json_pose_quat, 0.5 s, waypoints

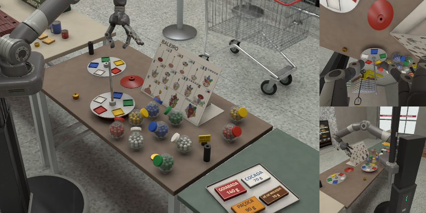R 536 389 267, -11 -47 -88, 94 -34 7, 45, tips 0 -35 176, 30 124 158, 0 33 178, -30 125 157. Base. Camera 489 -1949 1493, 9 81 -58, 99 -12 -1
{"arm": {"position": [0.536, 0.389, 0.267], "rotation": [0.169, 0.797, 0.550, -0.183], "gripper": 0.045, "thumb": [0.000, -0.035, 0.176], "index": [0.030, 0.124, 0.158], "middle": [0.000, 0.033, 0.178], "ring": [-0.030, 0.125, 0.157]}, "base": [0.000, 0.000, 0.000]}

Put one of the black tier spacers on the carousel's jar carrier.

{"arm": {"position": [0.496, 0.479, 0.239], "rotation": [0.213, 0.594, 0.765, -0.127], "index": [0.030, 0.125, 0.157], "ring": [-0.030, 0.125, 0.156]}}
